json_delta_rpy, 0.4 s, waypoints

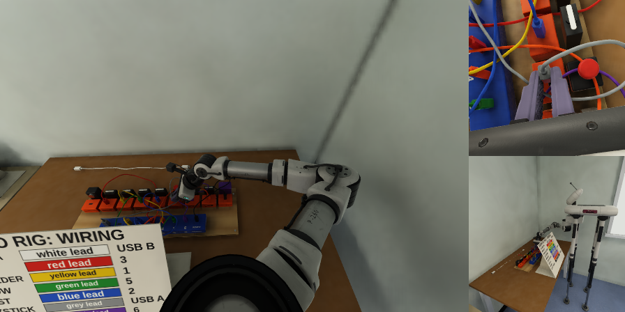R 625 211 872, 0 63 -78, 100 0 0, 11. Base. Camera 250 -3 1482, 69 -3 -72, -4 -100 0

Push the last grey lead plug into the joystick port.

{"arm": {"position": {"x": 8.6, "y": -34.6, "z": -0.1}, "grip": 0.00}, "base": {"forward": -0.1, "left": -0.1, "turn_left": 0.0}}
